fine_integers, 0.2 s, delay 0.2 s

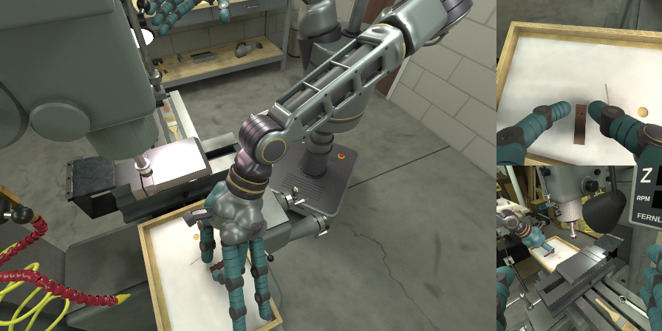R 538 -412 1366, 92 26 -28, 23 -96 -13, 202, tips 0 -119 232, 37 116 235, 0 116 235, -37 116 235. L 1054 -16 1038, 50 -12 -86, -43 -89 -13, 27, tips 0 29 232, 37 -164 207, 0 -26 235, -37 -161 210. Camera 1185 169 1671, -54 -32 -77, -49 87 -2
53817,-41171,136587,-23293,-1673,-17167,20170,0,-11903,23208,3685,11636,23472,0,11636,23472,-3685,11636,23472,105449,-1578,103811,-29318,7271,-8327,2656,0,2914,23178,3685,-16363,20703,0,-2571,23508,-3685,-16111,20952

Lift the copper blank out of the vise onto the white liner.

53822,-41173,136585,-23290,-1687,-17173,20170,0,-11900,23209,3685,11633,23473,0,11633,23473,-3685,11633,23473,104615,-1312,106957,-29395,7188,-8240,4929,0,4067,23179,3685,-16361,20713,0,-3739,23479,-3685,-16496,20577
